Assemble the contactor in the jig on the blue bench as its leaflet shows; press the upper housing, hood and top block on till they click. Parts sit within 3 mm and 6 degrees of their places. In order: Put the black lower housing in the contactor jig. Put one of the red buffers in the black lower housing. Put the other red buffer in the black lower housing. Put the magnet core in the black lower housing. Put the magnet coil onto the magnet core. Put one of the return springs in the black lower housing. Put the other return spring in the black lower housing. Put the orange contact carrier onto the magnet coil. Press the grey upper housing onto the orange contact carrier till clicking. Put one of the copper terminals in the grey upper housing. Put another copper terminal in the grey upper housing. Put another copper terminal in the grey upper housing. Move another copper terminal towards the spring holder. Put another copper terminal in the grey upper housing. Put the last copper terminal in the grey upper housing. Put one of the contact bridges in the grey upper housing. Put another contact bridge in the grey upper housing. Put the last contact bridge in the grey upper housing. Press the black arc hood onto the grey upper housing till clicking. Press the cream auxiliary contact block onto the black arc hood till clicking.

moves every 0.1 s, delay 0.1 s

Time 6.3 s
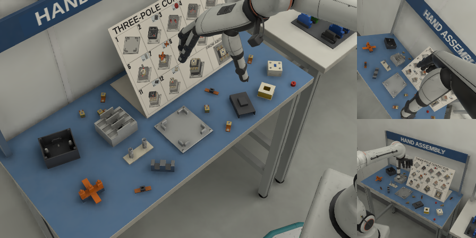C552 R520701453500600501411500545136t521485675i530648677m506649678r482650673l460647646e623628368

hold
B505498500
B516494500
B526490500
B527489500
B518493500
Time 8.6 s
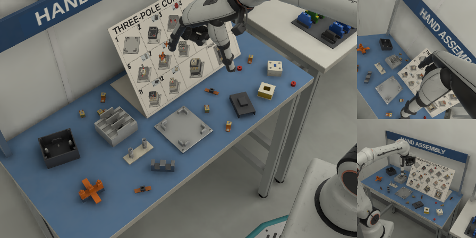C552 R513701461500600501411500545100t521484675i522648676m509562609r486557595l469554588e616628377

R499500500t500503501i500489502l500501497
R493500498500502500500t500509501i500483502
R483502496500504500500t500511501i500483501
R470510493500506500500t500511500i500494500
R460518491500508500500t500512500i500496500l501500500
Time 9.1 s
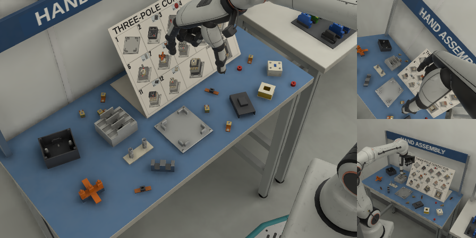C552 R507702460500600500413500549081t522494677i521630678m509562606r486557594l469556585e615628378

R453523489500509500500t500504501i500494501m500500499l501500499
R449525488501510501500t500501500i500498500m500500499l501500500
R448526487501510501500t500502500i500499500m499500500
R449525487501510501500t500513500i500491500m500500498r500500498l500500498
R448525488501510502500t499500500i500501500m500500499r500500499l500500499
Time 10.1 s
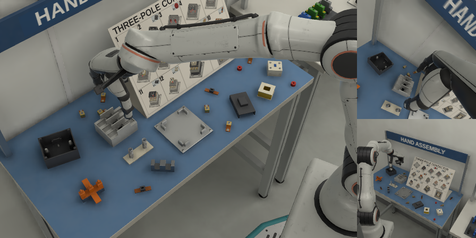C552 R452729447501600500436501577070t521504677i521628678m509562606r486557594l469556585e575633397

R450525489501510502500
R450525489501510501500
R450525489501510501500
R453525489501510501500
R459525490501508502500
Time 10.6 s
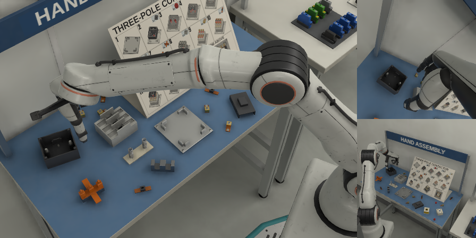C552 R425743441501600500452501588070t521504677i521628678m509562606r486557594l469556584e546651398

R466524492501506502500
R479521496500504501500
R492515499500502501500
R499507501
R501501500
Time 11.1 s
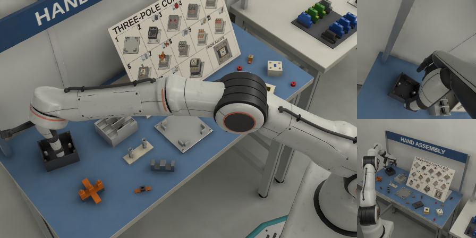C552 R412755438501600500460500592070t521504677i521628678m509562606r486557594l469556584e530671396

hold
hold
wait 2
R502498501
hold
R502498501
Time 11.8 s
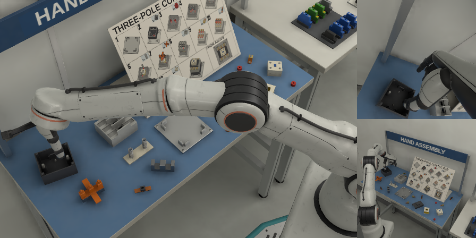C552 R412755438500600500460500592070t521504677i521628678m509562606r486557594l469556584e531671396

hold
hold
R501496499501496498500t500499500i500502500
R500494496503490495500
R499494493505482491500
R499496490508476488500
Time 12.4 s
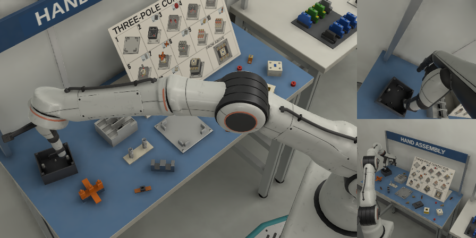C552 R412753437505600504451499587071t521503677i521630678m509562606r486557594l469556584e531670396

R500497489510474488500
R500498488511473489500
R501499488512473490500
R501500487514472491500
R502499488515473493500
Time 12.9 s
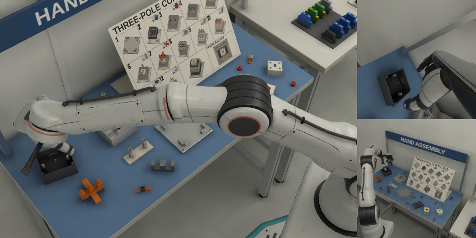C552 R412752431519592536412500547071t521503677i521630678m509562606r486557594l469556584e532667391

R504500488515473495500
R504500488515473497500
R505501489515473498500
R505502489515474499500
R506503490515475501500
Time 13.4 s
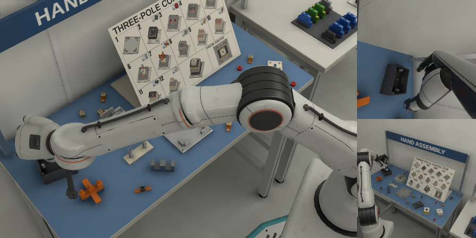C552 R412752427501576564400499502071t521503677i521630678m509562606r486557594l469556584e539658388

R506504493512479502500
R505504495509483502500
R504503497507486502500
R504505497507487502500
R503508498506490502500
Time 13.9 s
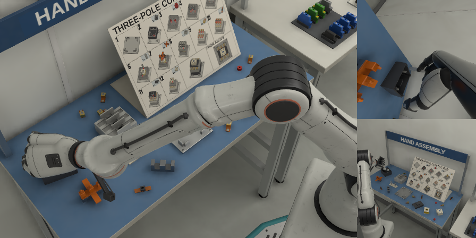C552 R413754423473561574406500466071t521503677i521630678m509562606r486557594l469556584e545652388

R502511498503493502500
R502507499
hold
R501498501500500500500
hold
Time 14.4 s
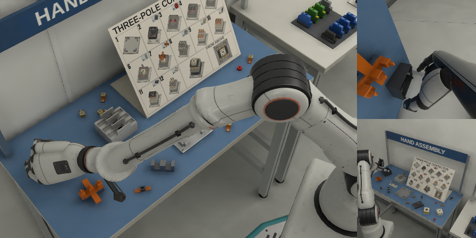C552 R413757422466557574409500458071t521503677i521630678m509562606r486557594l469556584e545652389

R501500501
R501504501
R501510501
R501512501
R502512500
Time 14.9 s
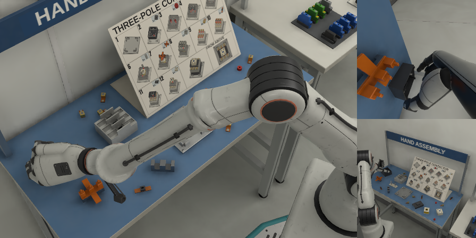C552 R413760423466558574409500458071t521503677i521630678m509562606r486557594l469556584e544653389

R502512500
R501512500
R501511500
R501509500
hold
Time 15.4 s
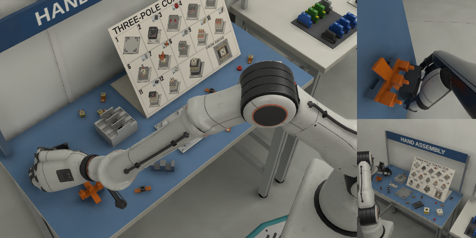C552 R413768423466557574409500458071t521503677i521630678m509562606r486557594l469556584e540657389

hold
R502499501t500499500
Rt500503500i500496500
hold
Ri500496500
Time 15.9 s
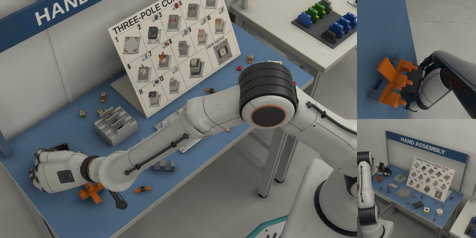C552 R413768423466557574409500458070t521504677i521628678m509562606r486557594l469556584e540657389

Rt500503500i500496500
Rt500503500i500496500
Ri500496500
Rt500503500i500501500
Rt500499500i500501500
Rt500505500i500493500m500500498r500500498l501500499
Rt500512500i501485500m500499495r500500496l501501496
Rt500517499i501481499r500500496
Rt500517500i501484500m500500495r500500496l501501496
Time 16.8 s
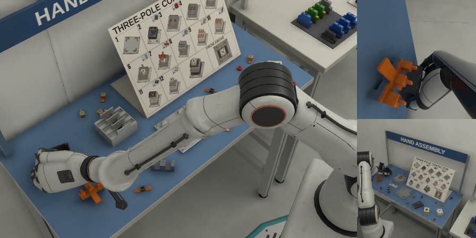C552 R413768423466557574409500458061t522509677i521621678m509561602r486557591l470556582e540657389

R501492500t501519499i501482499m500500495r500500496l501501497
R501483499499500499500r500500496l501501497
R501480498496502498500m500500496r500501496l500501497
R502484497493504497500t500518499m501500496r500501496l500501497
R502489496491505497500
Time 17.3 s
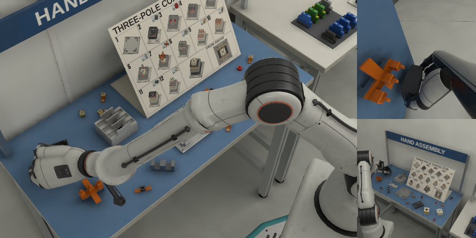C552 R413763422468561573408500460060t522510677i521621678m509561596r486558585l470558577e542654389

R501489495491506497500m500500496r499501496l500501497
R502490495490505496500
R502491495490505496500m500501497r499501497l500501497
R502491496489506497500
R502494495488506497500m500502498r500502499
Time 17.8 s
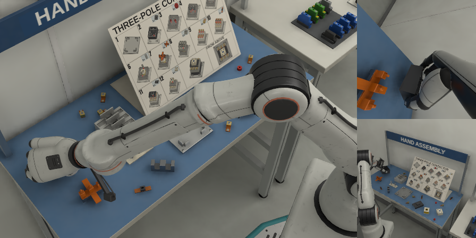C552 R414759419480575563405500469061t522510677i521621678m509562590r486559580l469559573e545652389

R503495496488506497500
R502495496488506497500
R502495496488506498500
R502496495486507498500
R502495496484508498500
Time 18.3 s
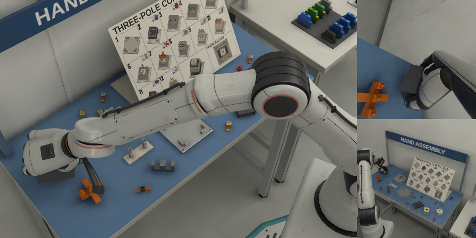C552 R415758415491589544402499482061t522510677i521621678m509564589r486560580l469559572e545652391

R502495497483509497500
R500496498480510498500
R499496498476511499500
R498496501473513500500
R496496504471514501500
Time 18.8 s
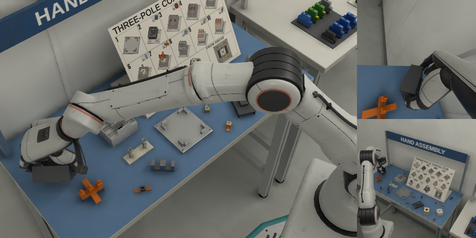C552 R415757412500599512400500499061t522510677i521621678m509564589r486560580l469559572e544653395

R494497506470514503500
R493498508470515505500
R492499506471515506500
R490502500472514508500
R489506492476513508500
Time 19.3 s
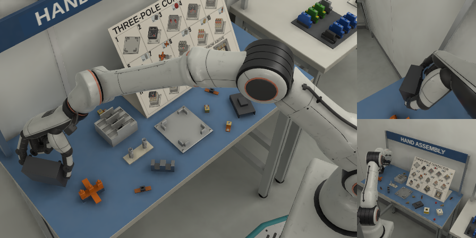C552 R410756411489591460403500525061t521510677i521621678m509564589r486560580l469559572e542658405

R490510483486508505500
R492514477
R495516483
R500516494
R502509501
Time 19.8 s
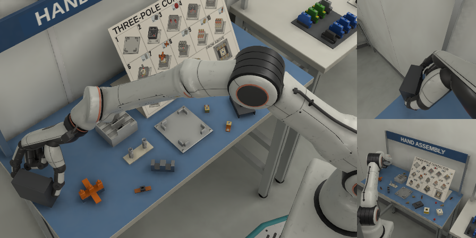C552 R404762402480582447406499534061t521510677i521621678m509564589r486560580l469559572e538662406

hold
hold
hold
R503499504t501514500i501486500r500501499
R505498509t501512500i501488500
R505497512t500510500i501490500
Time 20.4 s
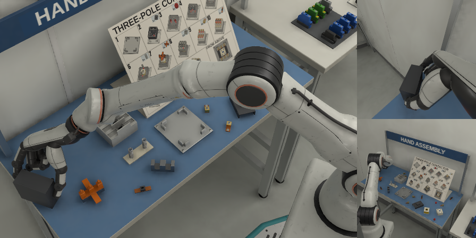C552 R405764404480582447406499534062t522510677i521621678m509564589r486561580l469559572e538663406

R505497511t500508500i500491500
R505497511t500507500i500492500
R506499512i500493500
R505500512t500507500i500494500m500500501r499500501l500500501
R505502510t500506500m500500502
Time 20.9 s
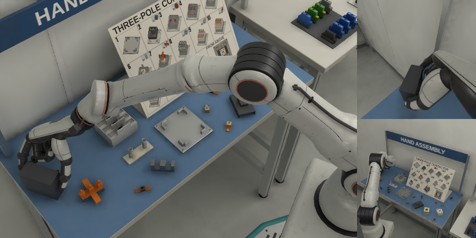C552 R407763410480582447406499534063t521509677i521622678m509564589r486561579l469559572e539663409

R505504510r500500502l501499502
R505506511i501494500m500500502
R505509510m500499502r500499502l501499502
R505511508t498506500i500495500
R505512507
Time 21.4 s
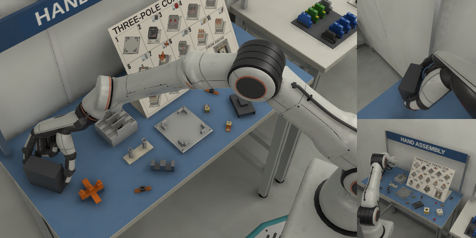C552 R409766415480582447406499534062t523509677i522622678m509563592r486560582l469558574e539664411

R504511506m500500501
R503507504
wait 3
R502502500t499503500i500497500
Rt499500500i500500501
Rt500499500i500501500
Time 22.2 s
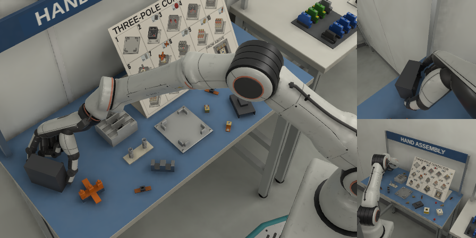C552 R410769417480582447406499534063t523509677i522622678m509563593r486560583l469558575e538665413

Rt500498500i500501500
Rt500497500i500502500
Rt500497500i500503500
Rt500495500i500506500m500499505r500499503l501498503
Rt499497500m500499508r500500505l501498505
Rm500500508r500500505l500499505
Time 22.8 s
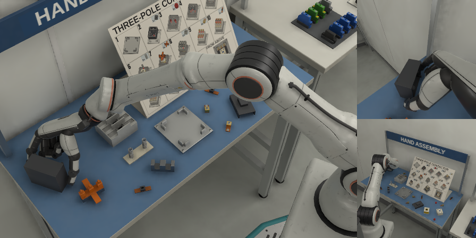C552 R410770417480582447406499534070t523504677i522628678m509562596r486559584l469557576e538666413

Rm500500507r500501505l500500504
R501494501r500500503
R501486501m500500503r500500503l501500502
R504478508r500499502l501500502
R508474519r500499502
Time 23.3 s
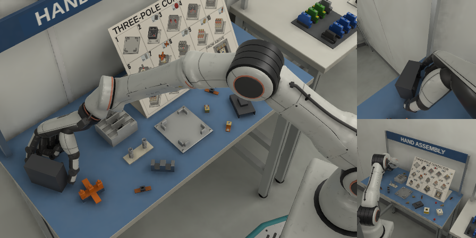C552 R410767417480582447406499534072t522503677i522630678m509562605r486559590l469556582e539665413

R510477525l500499502
R509483521r500499502
R506490513
R503495505r500499501l501500501
hold
